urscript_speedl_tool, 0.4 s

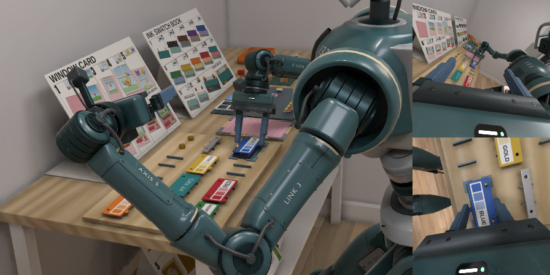R 87 610 1486, -16 90 -40, -93 0 37, 55. L -131 340 1027, 31 7 95, 90 -33 -27, 110. Base. Camera 652, -2 37 93, 100 5 0

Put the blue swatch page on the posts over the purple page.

speedl(in_tool([-0.006, 0.000, 0.011, 0.00, 0.00, 0.00]), a=5) # right
rq_move(97) # right
speedl(in_tool([0.000, 0.000, 0.000, 0.00, 0.00, 0.00]), a=5) # left
rq_move(0) # left
set_base([0.000, 0.000, 0.000])
